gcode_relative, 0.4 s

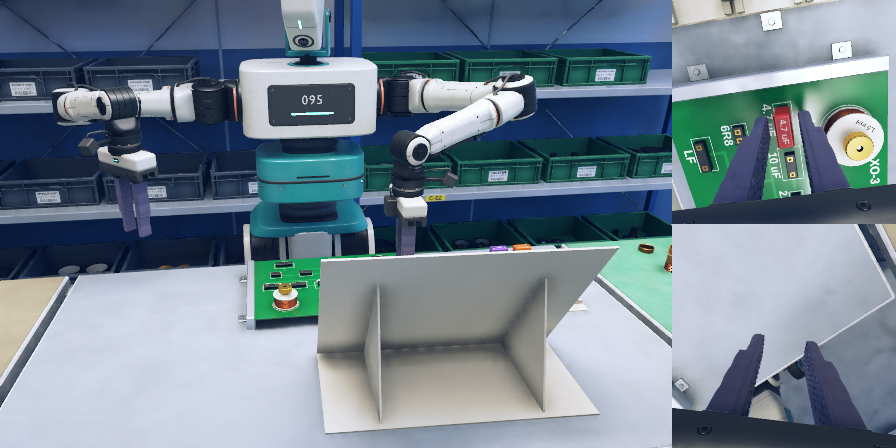R 330 -390 958, 0 0 -100, -69 -73 0, 40. L 425 164 875, 0 0 -100, 100 0 0, 30. Base. Camera 1439 -119 1423, -91 12 -40, 14 99 0

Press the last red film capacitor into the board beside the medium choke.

T2 G91 G1 X1.2 Y10.3 Z17.9 A0.0 B0.0 C0.0 S32.7
